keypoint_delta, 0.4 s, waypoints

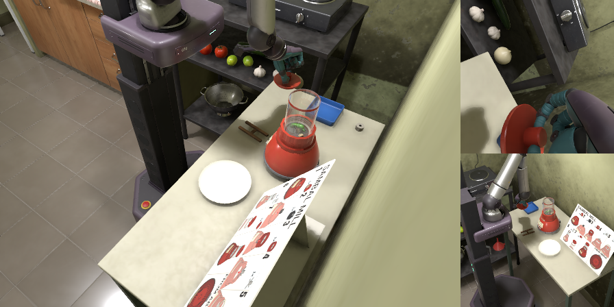R 198 635 853, 40 90 -16, 39 -1 92, 9, tips 17 29 107, 22 62 109, 7 45 63, -10 43 56, -22 42 51. Base. Camera 803, 0 77 64, 100 0 0

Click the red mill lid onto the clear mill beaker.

R505376405501500507494501489t501508495i499485492m500499501r500499500l501500500 B500500500
